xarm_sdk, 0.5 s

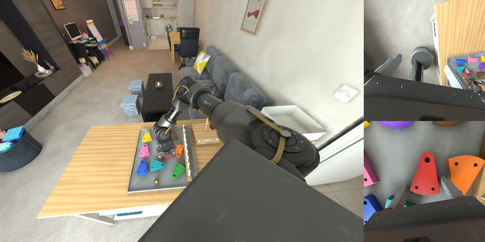R 477 -282 21, 19 -10 -98, -47 -88 0, 81. L 450 299 429, 0 0 -100, 44 -90 0, 110. Base. Head -45 45. Camera 108 -58 759, 50 -50 -71, -71 -71 0
right.set_servo_cartesian([476.7, -282.3, 21.5, -180.0, -12.3, -27.8])
right.set_gripper_position(629)
left.set_servo_cartesian([450.4, 299.3, 429.2, 179.8, 0.1, 26.3])
left.set_gripper_position(850)
base.move(0.0, 0.0, 0.0)
head.move(-45.0, 44.9)

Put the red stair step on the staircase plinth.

right.set_servo_cartesian([476.7, -281.9, 28.9, -180.0, -12.3, -28.1])
right.set_gripper_position(392)
left.set_servo_cartesian([450.4, 299.5, 429.2, 179.8, 0.1, 26.3])
